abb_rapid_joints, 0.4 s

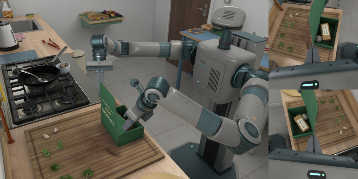R joints 88 34 -61 85 -87 88 -15, 724 -134 1066, 21 46 -86, 91 -41 1, 2. L joints 87 33 -59 81 -87 90 -21, 732 141 1067, 19 -47 -86, -93 -36 -1, 2. Torso joints 624. Base. Camera 1078 783 1686, -44 -74 -52, -86 50 1
T_ROB_R: MoveAbsJ [88.0,34.3,-61.4,84.7,-86.7,87.6,-15.4], vmax, fine, tool0;
T_ROB_R: g_MoveTo 1.7;
T_ROB_L: MoveAbsJ [87.0,33.1,-58.9,81.0,-86.7,90.2,-20.9], vmax, fine, tool0;
T_ROB_L: g_MoveTo 1.9;
Set_torso [623.8];
Set_base [0.0,0.0,0.0];

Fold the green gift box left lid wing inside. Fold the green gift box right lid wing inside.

T_ROB_R: MoveAbsJ [89.0,35.7,-63.8,96.0,-95.2,85.8,13.0], vmax, fine, tool0;
T_ROB_R: g_MoveTo 0.0;
T_ROB_L: MoveAbsJ [87.5,35.3,-61.1,93.6,-95.1,87.5,7.2], vmax, fine, tool0;
T_ROB_L: g_MoveTo 0.0;
Set_base [0.0,0.1,0.0];
